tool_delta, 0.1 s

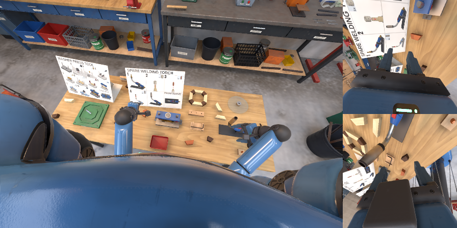R 388 728 226, -34 90 28, 36 40 -85, 76. L -206 680 373, 1 76 65, -22 63 -74, 39. Base. Camera 923, 0 90 44, 100 0 0

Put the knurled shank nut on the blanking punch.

R542534501486505486500 L492500496499497493500 B500500500
